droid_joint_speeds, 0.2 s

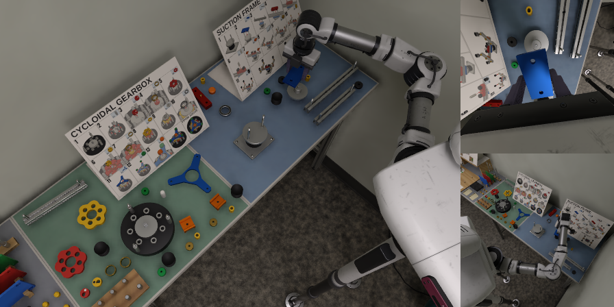R joints 46 97 -83 96 -83 96 -73, 767 16 178, 0 -1 -100, -83 -55 0, 49. Torso joints 681. Base. Camera 79 569 1227, 41 -19 -89, -39 -92 1

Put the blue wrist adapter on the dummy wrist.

[-0.04, 0.06, 0.09, 0.56, 0.14, -0.04, 0.80, 0.64, 0.000, 0.000, 0.000, 0.00]
